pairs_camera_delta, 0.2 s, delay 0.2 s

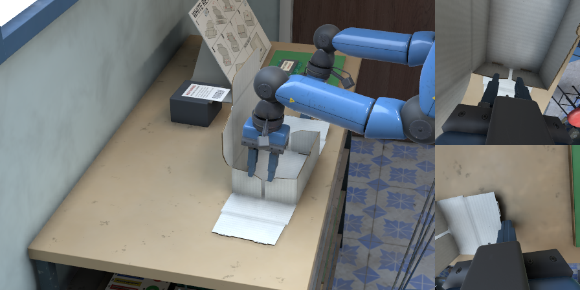R 240 -76 1971, -21 89 40, 34 -32 88, 0. L 100 60 1630, -6 84 54, 94 22 -25, 35. Base. Camera 976, -2 -86 -52

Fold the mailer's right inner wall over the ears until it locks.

R: position x=-4 y=-2 z=-12 rotation rx=-28.6 ry=-4.9 rz=+12.3 | L: position x=+0 y=+8 z=+4 rotation rx=-0.3 ry=+0.4 rz=-0.6 grip=+2 | base forward=+0 left=+0 turn_left=+0.0
